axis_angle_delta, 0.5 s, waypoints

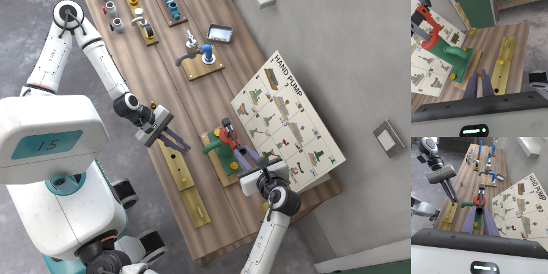R 519 -142 270, 11 76 -64, 99 -14 0, 22. L 403 8 115, 41 -59 -69, -91 -30 -28, 12. Base. Camera 212 -410 1375, 20 31 -93, 85 -53 1

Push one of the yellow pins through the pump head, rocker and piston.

right position: 0.0 0.0 0.0; rotation: 0.99 0.03 -0.14 0.2; gripper: 1.2
left position: 5.6 0.0 6.6; rotation: 0.11 -0.96 -0.25 32.6; gripper: 0.0
base: 0.0 0.0 0.0
